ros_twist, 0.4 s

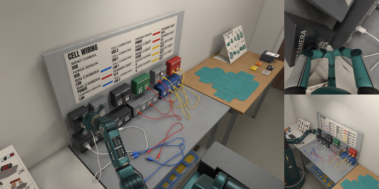R -84 -711 182, 2 -60 -80, 5 80 -60, 0, tips 0 -4 136, 9 5 141, -9 5 141. Base. Camera 258 8 976, -58 -54 -61, -69 73 1

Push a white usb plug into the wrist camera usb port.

twist: {linear: {x: 0.001, y: -0.001, z: 0.000}, angular: {x: -0.07, y: 0.00, z: 0.00}}
gripper: {position: 0.013}
thumb: {thumb_x: 0.000, thumb_y: 0.000, thumb_z: 0.000}
index: {index_x: 0.000, index_y: 0.000, index_z: 0.000}
middle: {middle_x: 0.000, middle_y: 0.000, middle_z: 0.000}
cmd_vel: {linear: {x: 0.000, y: 0.000}, angular: {z: 0.000}}
